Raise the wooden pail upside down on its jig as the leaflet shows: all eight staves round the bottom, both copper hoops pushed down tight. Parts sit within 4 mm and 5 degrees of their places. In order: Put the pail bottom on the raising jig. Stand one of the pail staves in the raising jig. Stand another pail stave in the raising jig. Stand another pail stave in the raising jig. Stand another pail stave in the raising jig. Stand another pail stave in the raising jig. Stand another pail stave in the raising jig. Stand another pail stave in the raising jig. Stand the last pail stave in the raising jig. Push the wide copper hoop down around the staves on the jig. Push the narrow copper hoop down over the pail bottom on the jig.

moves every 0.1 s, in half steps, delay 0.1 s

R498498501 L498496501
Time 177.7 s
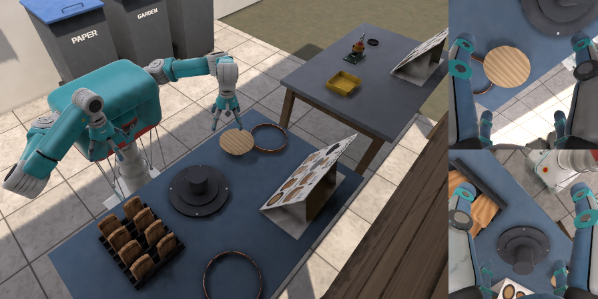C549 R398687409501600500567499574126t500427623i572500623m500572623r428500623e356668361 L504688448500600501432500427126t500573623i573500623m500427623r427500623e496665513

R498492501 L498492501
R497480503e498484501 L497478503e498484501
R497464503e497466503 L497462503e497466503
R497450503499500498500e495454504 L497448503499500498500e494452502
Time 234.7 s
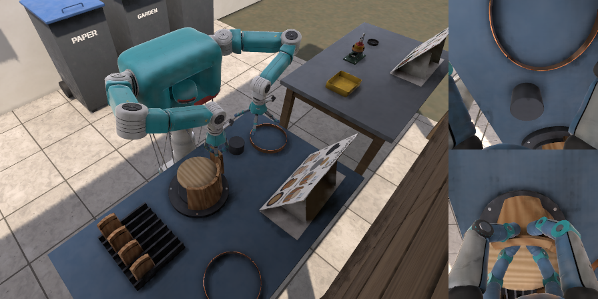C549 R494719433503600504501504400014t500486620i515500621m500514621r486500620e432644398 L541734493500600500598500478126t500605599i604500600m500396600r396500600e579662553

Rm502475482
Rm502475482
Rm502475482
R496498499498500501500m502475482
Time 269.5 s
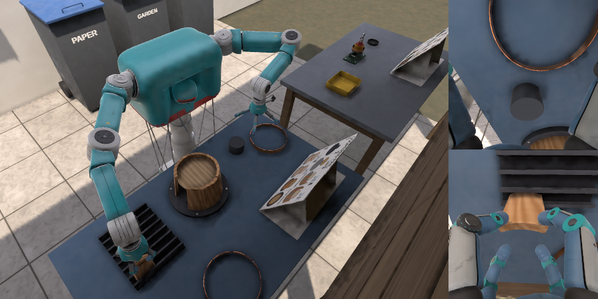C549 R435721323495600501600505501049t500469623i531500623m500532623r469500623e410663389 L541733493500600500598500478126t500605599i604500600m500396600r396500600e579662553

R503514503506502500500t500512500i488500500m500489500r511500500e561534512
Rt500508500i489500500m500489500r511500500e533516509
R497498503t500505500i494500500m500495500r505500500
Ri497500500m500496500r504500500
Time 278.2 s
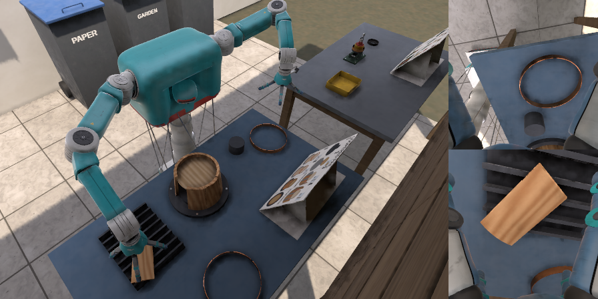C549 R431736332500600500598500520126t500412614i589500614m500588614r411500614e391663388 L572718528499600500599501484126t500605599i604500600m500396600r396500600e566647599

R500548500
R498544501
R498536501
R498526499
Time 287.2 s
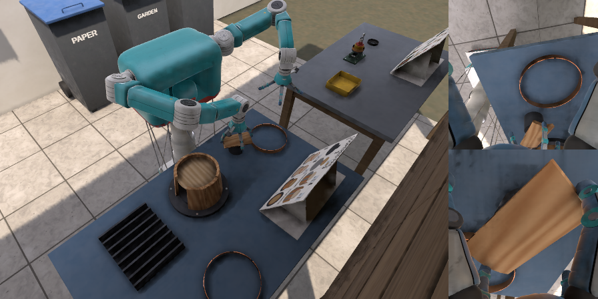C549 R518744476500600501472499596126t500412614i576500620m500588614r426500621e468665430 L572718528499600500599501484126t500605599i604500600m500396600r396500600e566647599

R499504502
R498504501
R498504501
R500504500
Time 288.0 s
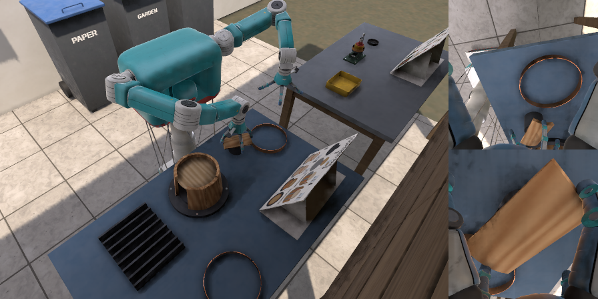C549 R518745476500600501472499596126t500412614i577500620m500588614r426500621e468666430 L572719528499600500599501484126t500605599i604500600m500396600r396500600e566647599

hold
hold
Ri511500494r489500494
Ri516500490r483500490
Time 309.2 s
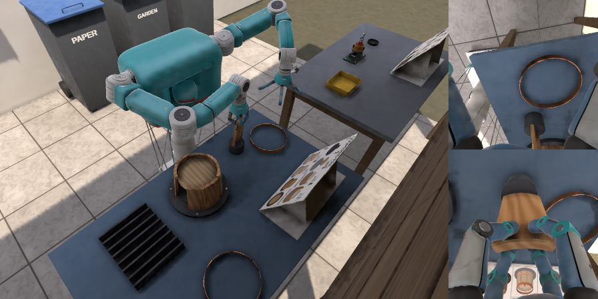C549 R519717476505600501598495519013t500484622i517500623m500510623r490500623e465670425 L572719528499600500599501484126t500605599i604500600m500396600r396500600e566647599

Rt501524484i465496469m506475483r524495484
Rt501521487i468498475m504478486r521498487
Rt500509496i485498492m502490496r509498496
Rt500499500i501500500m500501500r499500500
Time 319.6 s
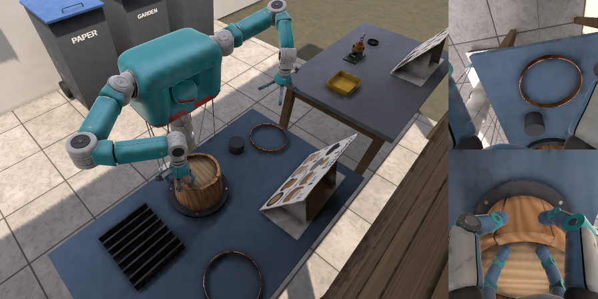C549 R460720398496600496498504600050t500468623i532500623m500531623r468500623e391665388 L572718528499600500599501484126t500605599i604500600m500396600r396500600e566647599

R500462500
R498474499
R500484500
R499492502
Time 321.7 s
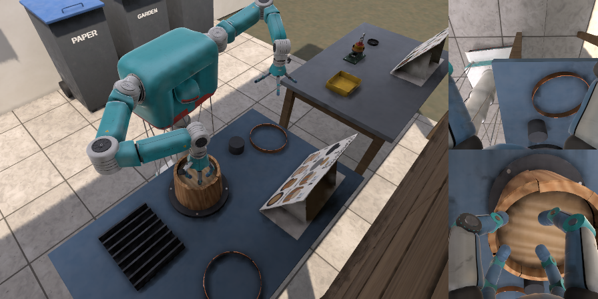C549 R478714400497600495488504599050t500468623i532500623m500531623r468500623e411662381 L568719546499600500600501502126t500605599i604500600m500396600r396500600e553648614

R520494419494582489500 L490534432503482499500
R523498403494598484500 L488546414503476499500
R525498399495602482500 L486552402503474499500
R525498398495604482500 L483556394503472497500
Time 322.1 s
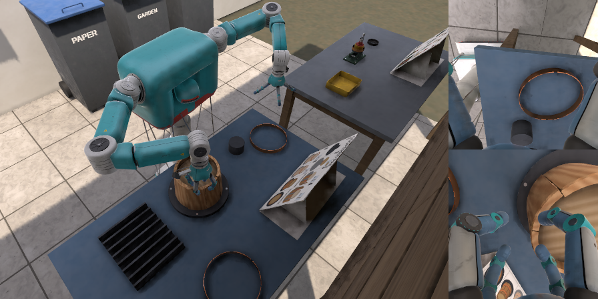C549 R483713382503600492547506588050t500468623i532500623m500531623r468500623e410663380 L566728530500600502599500516126t500605599i604500600m500396600r396500600e565657596

R525500398495604481500e515504500 L484556392502470496500e539548382
R525508398497604477500 L485554395502472496500
R525518399499598478500 L484548401501476498500
R523544407502584481500 L482540411501482498500
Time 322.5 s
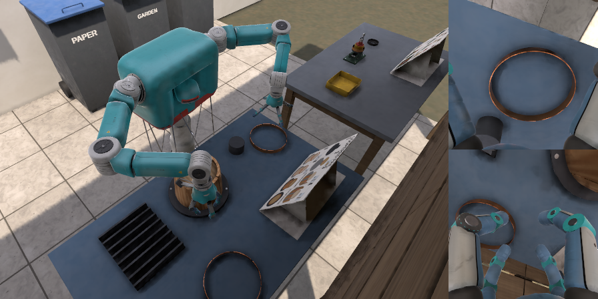C549 R489714359509599487596495529050t500468623i532500623m500531623r468500623e415665381 L562740507501600505593497536126t500605599i604500600m500396600r396500600e571667571

R519570421500564485500 L487530425501488498500
R513590445500536491500 L491520446
R507598464500514496500 L495510467
R505596474 L496502485498500499500
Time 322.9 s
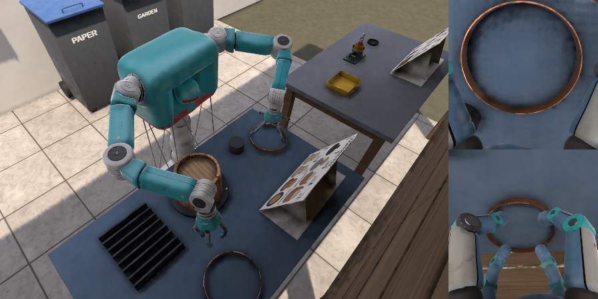C549 R494731343512598484598486489050t500468623i532500623m500531623r468500623e422676382 L560747492501600506590496543126t500605599i604500600m500396600r396500600e570673558

R504588480e529540513
R502566486
R501538492 L499496502
R500518496
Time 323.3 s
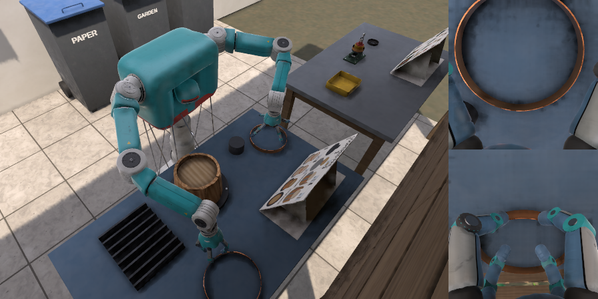C549 R495748339513598484598485488050t500468623i532500623m500531623r468500623e428683385 L560747491502600505590496543126t500605599i604500600m500396600r396500600e570673557

R500504500
hold
hold
R503506499t500504500i496500500m500497500r504500500
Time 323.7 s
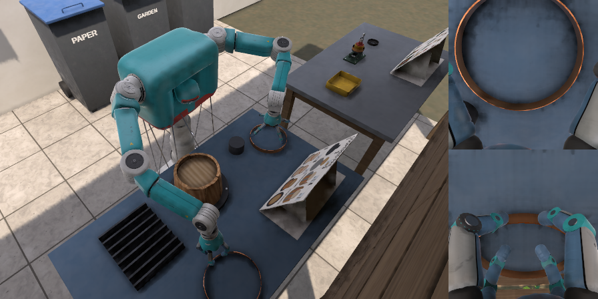C549 R495750338513598484598485488050t500468623i532500623m500531623r468500623e428683385 L560747491502600505590496543126t500605599i604500600m500396600r396500600e570673557

R506516496t500512500i488500500m500489500r512500500
R508526497t500512500
R505530498t500506500i490500500m500489500r511500500
R502528501t500505500m500495500r505500500
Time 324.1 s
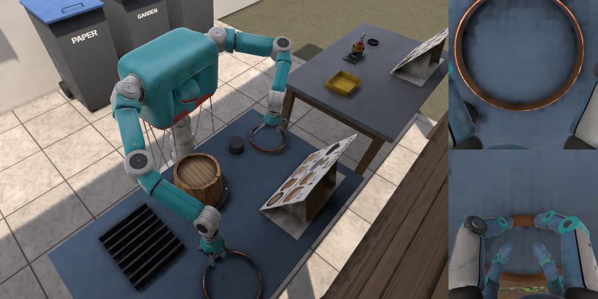C549 R496754337513598484598485488031t500479623i523500623m500523623r477500623e433686387 L560747491502600505590496543126t500605599i604500600m500396600r396500600e570673557

R500520500t500502500i498500500m500499500r501500500
Rt500508497i491500496m500492496r509500496
Rt500501500i499500500m500498500r502500500
R499496502
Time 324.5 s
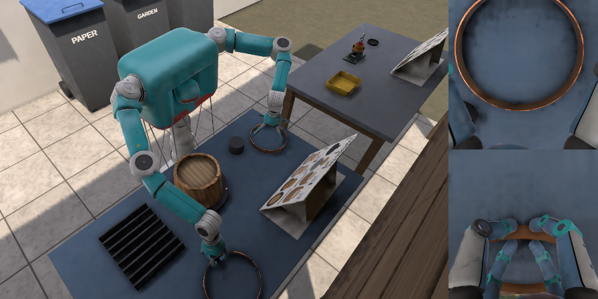C549 R497759337513598484598485488020t500484622i516500622m500517622r483500622e434688388 L560747491502600505590496543126t500605599i604500600m500396600r396500600e570673557

Rm500502502
Rt500503501i498500501m500498501r502500501
Rt500505500i496500500m500496500r505500500
Rt500506500i495500500m500495500
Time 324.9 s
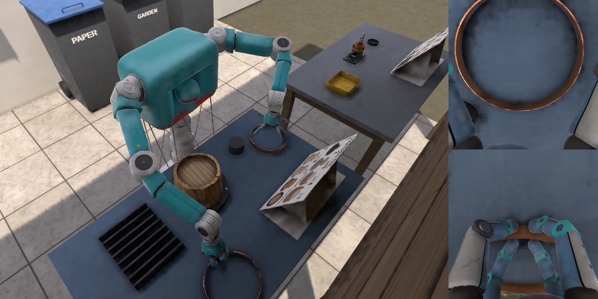C549 R497758337513598484598485488020t500484624i517500623m500517623r483500623e434688388 L560747491502600505590496543126t500605599i604500600m500396600r396500600e570673557

Rt500506500i495500500m500495500r506500500
Rt500500499i495500500m500495500r505500500
Rt500499499i495500500m500495500r505500500
Ri494500500m500495500r506500500
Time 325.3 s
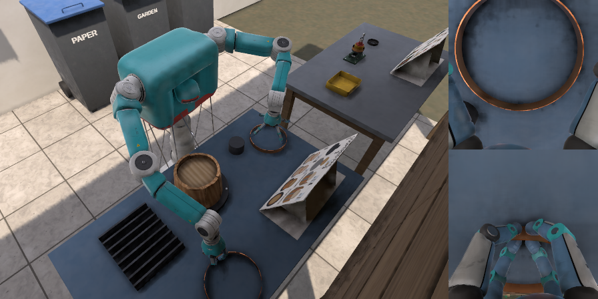C549 R497758337513598484598485488010t500488623i512500623m500512623r489500624e434688388 L560747491502600505590496543126t500605599i604500600m500396600r396500600e570673557

Rt500499500i499500500m500495500r506500500
Ri500500499m500494499r504500499
Ri496500498m500497499
Rt500512493i478500487m500481487r521500486
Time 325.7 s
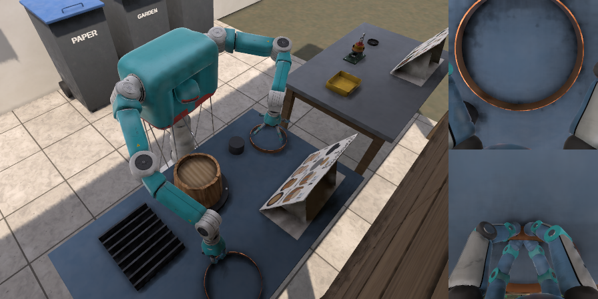C549 R497758337513598484598485488008t500486623i511500624m500508624r492500624e434688388 L560747491502600505590496543126t500605599i604500600m500396600r396500600e570673557

Rt500524484i464500471m500467470r534500469
Rt500528477i458500456m500461457r541500455
Rt500523482i459500456m500461457r540500455
R500496500498500499500t500522482i460500457
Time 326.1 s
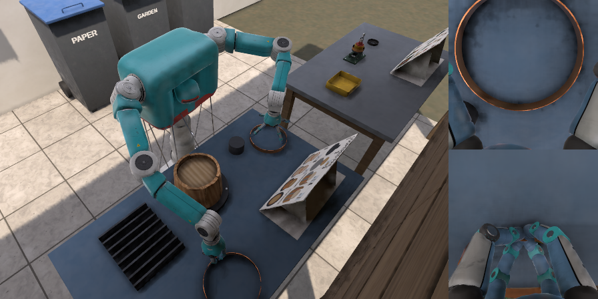C549 R497759337512598484598486488000t500494619i507500623m500506622r494500623e434688388 L560747491502600505590496543126t500605599i604500600m500396600r396500600e570673557

Rt500521483i461500458m500463459r539500457
hold
hold
R499480502
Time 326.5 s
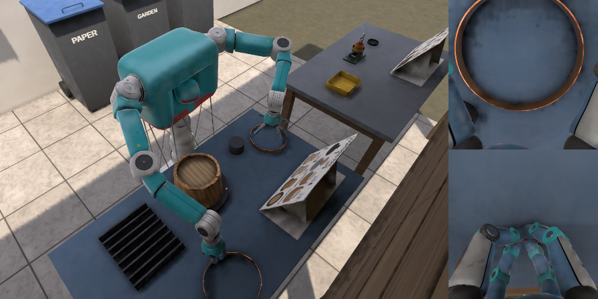C549 R497759337512598484598486488000t500494619i507500623m500506622r494500623e434688388 L560747491502600505590496543126t500605599i604500600m500396600r396500600e570673557

R500458500
R498432499
R498412499
R498400499
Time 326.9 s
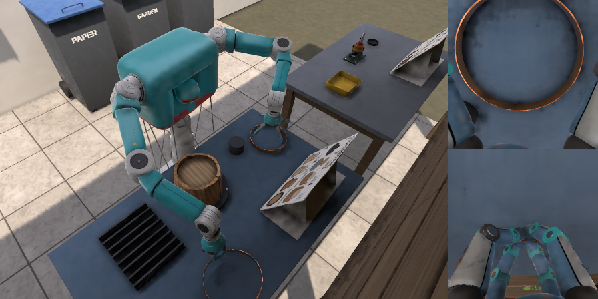C549 R497746337512598484598486488000t500494619i507500623m500506622r494500623e430682385 L560747491502600505590496543126t500605599i604500600m500396600r396500600e570673557

R500398500
R500396504e490446489
R501396512500498500500i461501457r539501456e488442493
R502402529502494501500e487454494
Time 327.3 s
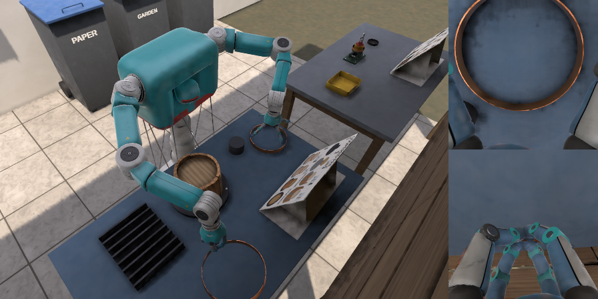C549 R497724338512598484598486489000t500494619i507500623m500506622r494500623e428671383 L560747491502600505590496543126t500605599i604500600m500396600r396500600e570673557

R505410553504492502500e487462494
R511434579503486503500t500520484i461501457r539501456e485472495
R514462602505482504500i461501457r539501456e486482496
R516482612507480505500i461502457r539502456
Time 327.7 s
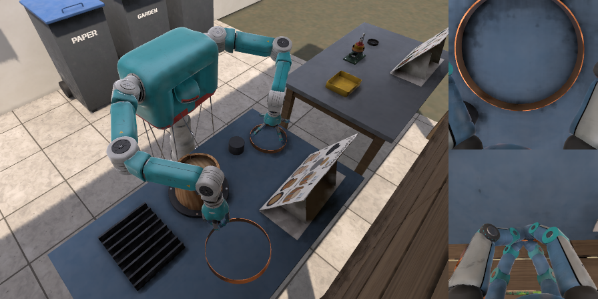C549 R499711355511599488599489498000t500494619i507500623m500506622r494500623e424664382 L560748491502600505590496543126t500605599i604500600m500396600r396500600e570673557

R517492615507478505500i461502457r539502456
R518496619507478505500i461502457r539502456
R518496619506478507500i461502457m499462458r539502456
R519496615506478507500i461502457m499462458r539502456
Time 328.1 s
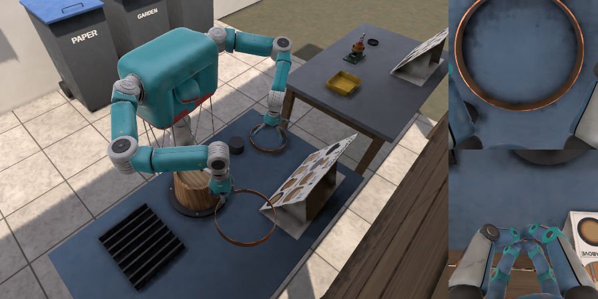C549 R503710380507600494599494514000t500494619i507500623m500506622r494500623e427665383 L560747491502600505590496543126t500605599i604500600m500396600r396500600e570673557

R519496615506478507500i461502457r539502456e536498512
R519496615504480506500t500520485i461502457r539502456e544498515
R521496616504480506500i461502457m499462458r539502456e550502520
R522498614505478509500i461502457m499462458r539502456e559504524
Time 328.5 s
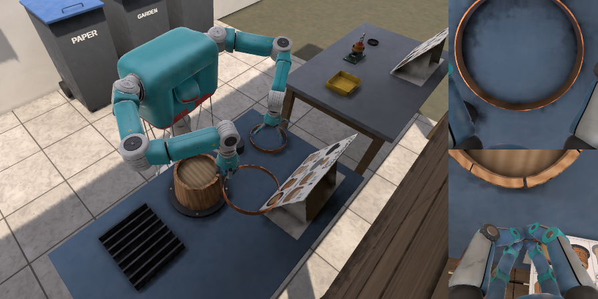C549 R507711405502600499596499529000t500494619i507500623m500506622r494500623e437665386 L560747491502600505590496543126t500605599i604500600m500396600r396500600e570672557

R524494613504478506500i461502457m499462458r539502456e563502530
R522498614503478508500t500519485i461502457m499462458r539502456e565506535
R524496613503478508500i461502457m499462458r539502456e568500543 Le499490497
R520520605501480507500i461502456m499462458r539502455e563512545
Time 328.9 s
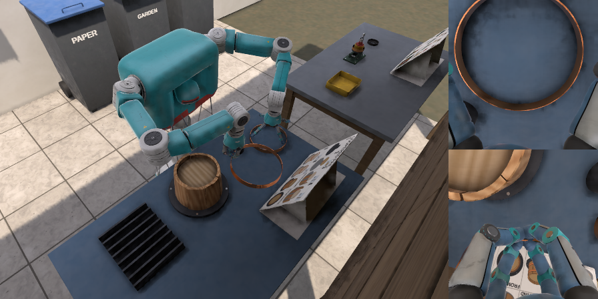C549 R512711429495600501589504545000t500494619i507500623m500506622r494500623e452665394 L560747491502600505590496543126t500605599i604500600m500396600r396500600e570673557

R519542591502484505500i461502457m499462458r539502455e553526543
R513570565503488503500i461502457m499462458r539502456e539542535
R508586541502492501500i461502457m499462458r539502456e519548521
R500594520t499519486i461502457m499462458r539502456
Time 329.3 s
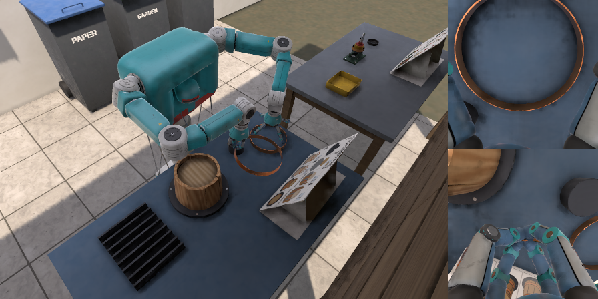C549 R515725444491600502584506554000t500494619i507500623m500506622r494500623e461673402 L560748491502600505590496543126t500605599i604500600m500396600r396500600e570672557

R499594508i461503457m499462458r539502455
R497594501t499518486i461503457m499462458r539502455
R497592501i461503457m499462458r539503455
R497582501i461503457m499462458r539503455
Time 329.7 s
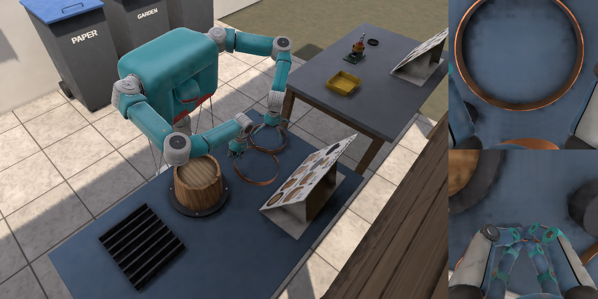C549 R515746445491600502584506554000t500494619i507500623m500506622r494500623e460685404 L560747491502600505590496543126t500605599i604500600m500396600r396500600e570672557

R497566501i461503456m499462457r539503455
R500546500499498497500t499518486i461503456m499462457r539503455
R498530499i461503457m499462458r539503456
R497514501t499518486i461503457m499462457r539503455
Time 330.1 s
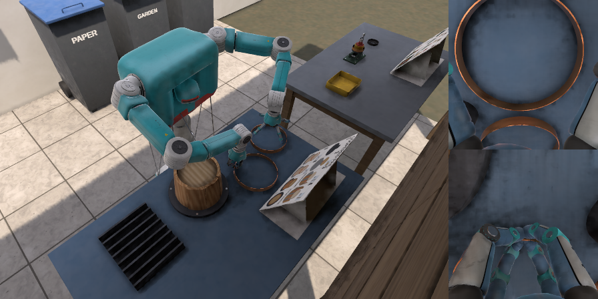C549 R516758445492600502584505554000t500494619i507500623m500506622r495500623e460691406 L560747491502600505590496543126t500605599i604500600m500396600r396500600e570672557

Rt499518486i461503457m499462457r539503455
Ri461503457m499462457r539503455
Rt499518486i461503457m499462457r539503455
R499498502499500502500t500514490i467502470m499468470r533502468
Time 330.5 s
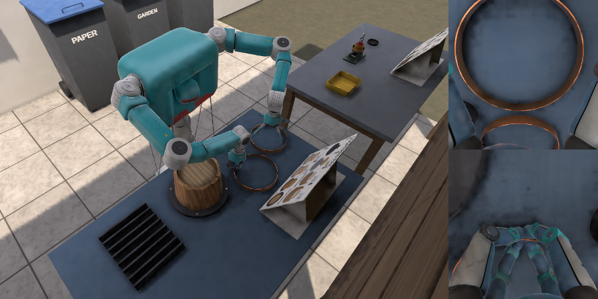C549 R515759445493600502584505554000t500493620i507500623m500506622r495500623e459692406 L560747491502600505590496543126t500605599i604500600m500396600r396500600e570672557

Rt500505497i487501492m499487492r514501492
Rt500499500i501500500m500501500r499500500
Rt500498500i502500500m500502500r498500500
Rt500497500i503500500m500503500r497500500
